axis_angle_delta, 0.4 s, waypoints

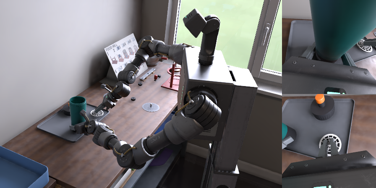R 577 -339 31, 69 2 -73, 2 -100 -1, 11. L 646 -167 31, 63 -65 -42, -72 -69 0, 75. Base. Camera 251 1254 1034, 4 -88 -48, -99 -8 7

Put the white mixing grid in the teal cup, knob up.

right position: -0.6 6.6 14.6; rotation: 0.07 0.63 -0.77 0.5; gripper: 0.6
left position: 0.0 0.0 -0.1; rotation: 0.45 0.87 0.22 0.3; gripper: 6.5
base: 0.0 0.0 0.0
